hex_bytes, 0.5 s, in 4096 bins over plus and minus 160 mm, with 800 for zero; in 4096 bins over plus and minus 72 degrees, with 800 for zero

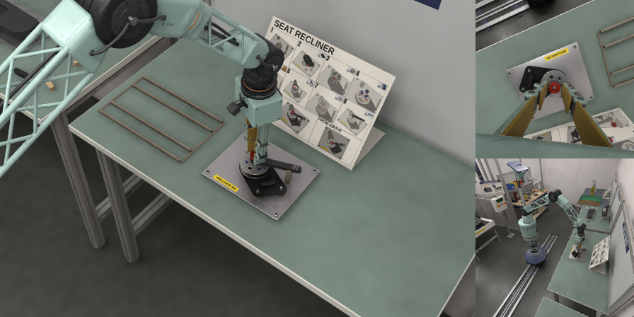R 55 1257 1081, 0 100 0, -39 0 92, 39. Base. Camera 2242, 0 77 64, 100 0 0

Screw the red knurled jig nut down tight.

8008008008018014EAE47800800800
